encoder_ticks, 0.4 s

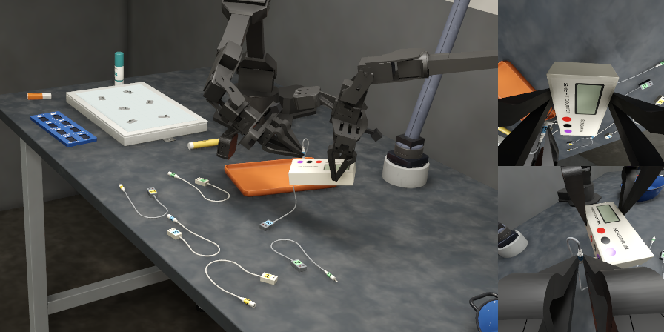R joints 40 32 81 63 74 78, 330 -11 130, -49 71 -51, 85 52 -9, 5. L joints 54 15 88 3 66 4, 320 87 134, 6 -18 -98, 76 64 -7, 59. Camera 1343 1040 734, -59 -70 -40, -78 62 7
2508,2411,2970,2764,2885,2940,5,2668,2217,3053,2087,2804,2092,59

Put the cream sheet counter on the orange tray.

2508,2411,2970,2758,2885,2948,0,2671,2217,3053,2086,2804,2095,49
